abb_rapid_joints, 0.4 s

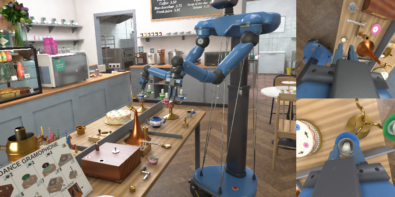R joints 64 31 75 -3 -86 3, 341 -775 248, 12 -35 -93, -93 -38 2, 38. L joints -10 45 75 0 -108 46, 695 109 366, 20 -3 -98, 57 -81 15, 18. Torso joints 785. Base. Camera 1620 1229 709, -54 -81 -23, -82 57 -5
T_ROB_R: MoveAbsJ [64.1,31.5,75.5,-2.5,-85.6,3.3], vmax, fine, tool0;
T_ROB_R: g_MoveTo 38.2;
T_ROB_L: MoveAbsJ [-9.9,45.2,74.6,-0.1,-107.8,45.6], vmax, fine, tool0;
T_ROB_L: g_MoveTo 17.8;
Set_torso [784.9];
Set_base [0.0,0.0,0.0];

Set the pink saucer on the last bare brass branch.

T_ROB_R: MoveAbsJ [64.1,31.6,82.8,-1.9,-93.6,2.1], vmax, fine, tool0;
T_ROB_R: g_MoveTo 78.2;
Set_base [-0.1,0.0,0.0];
